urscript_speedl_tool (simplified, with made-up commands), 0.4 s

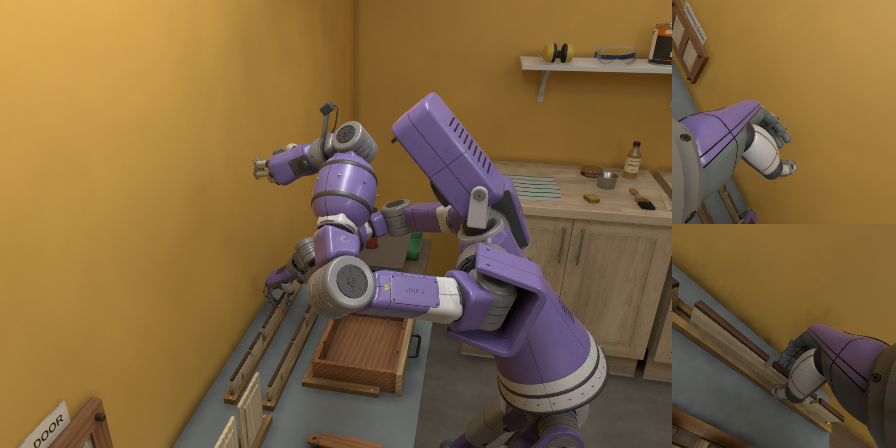R -183 952 1474, 4 98 17, -97 0 23, 28, tips 15 25 124, 24 68 125, 6 68 125, -10 40 66. L -149 382 1152, -48 21 85, 78 -35 53, 28, tips 15 -25 125, 24 -68 125, 7 -68 125, -10 -40 66. Base. Camera 1005, -1 42 91, 100 1 0

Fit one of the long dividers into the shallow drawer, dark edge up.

right: speedl(in_tool([0.001, 0.000, 0.003, 0.00, 0.00, 0.00]), a=5)
right: rq_move(229)
right: set_thumb([0.003, 0.030, 0.000])
right: set_index([-0.006, -0.023, -0.004])
right: set_middle([-0.005, -0.020, -0.003])
right: set_ring([0.000, 0.000, 0.000])
left: speedl(in_tool([0.000, 0.000, 0.000, 0.00, 0.00, 0.00]), a=5)
left: rq_move(180)
left: set_thumb([0.000, 0.000, 0.000])
left: set_index([0.000, 0.000, 0.000])
left: set_middle([0.000, 0.000, 0.000])
left: set_ring([0.000, 0.000, 0.000])
set_base([0.000, 0.000, 0.000])
